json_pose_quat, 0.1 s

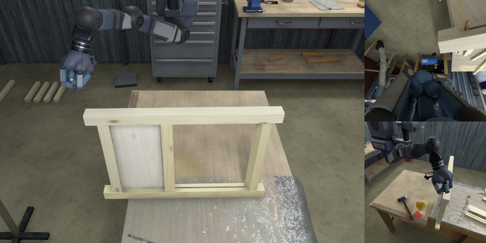R 605 -294 512, 49 -23 -84, 77 56 29, 0, tips 0 2 70, -12 3 63, 11 -20 103, 17 -2 89. Base. Camera 1403 132 1100, -76 -6 -64, -8 100 -1
{"arm": {"position": [0.605, -0.294, 0.512], "rotation": [0.281, 0.466, 0.839, 0.020], "gripper": 0.000, "thumb": [0.000, 0.002, 0.070], "index": [-0.012, 0.003, 0.063], "middle": [0.011, -0.020, 0.103], "ring": [0.017, -0.002, 0.089]}, "base": [0.000, 0.000, 0.000]}

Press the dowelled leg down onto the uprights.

{"arm": {"position": [0.595, -0.313, 0.530], "rotation": [0.294, 0.475, 0.829, 0.015], "thumb": [0.000, -0.006, 0.131], "index": [0.005, 0.006, 0.029], "middle": [0.007, 0.000, 0.023], "ring": [-0.013, 0.004, 0.019]}}
